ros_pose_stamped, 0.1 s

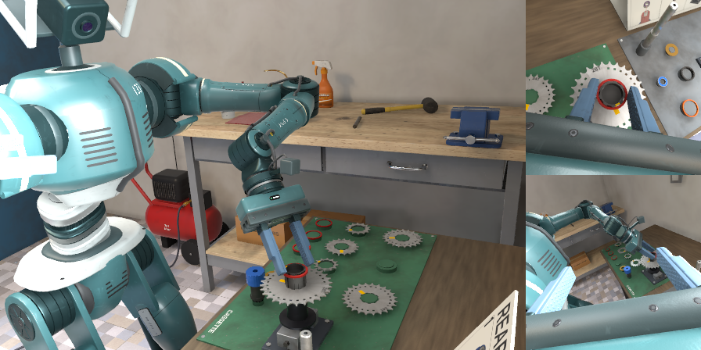R 266 -289 389, 32 93 -19, 94 -34 -6, 110. L 487 -32 144, 54 -39 -74, -59 -81 0, 40. Base. Camera 792 -633 536, -47 82 -33, 88 48 -7
right_pose: {position: {x: 0.2661, y: -0.2889, z: 0.3892}, orientation: {x: -0.642, y: -0.430, z: -0.507, w: 0.383}}
right_gripper: {position: 0.1100}
left_pose: {position: {x: 0.4875, y: -0.0317, z: 0.1442}, orientation: {x: 0.888, y: -0.288, z: 0.342, w: 0.110}}
left_gripper: {position: 0.0395}
base: {forward: 0.0000, left: 0.0000, turn_left: 0.000}

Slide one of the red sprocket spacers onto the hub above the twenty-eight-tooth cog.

right_pose: {position: {x: 0.2661, y: -0.2888, z: 0.3893}, orientation: {x: -0.642, y: -0.430, z: -0.507, w: 0.383}}
left_pose: {position: {x: 0.4877, y: -0.0313, z: 0.1378}, orientation: {x: 0.888, y: -0.288, z: 0.341, w: 0.110}}
left_gripper: {position: 0.0316}
base: {forward: -0.0002, left: 0.0001, turn_left: 0.000}
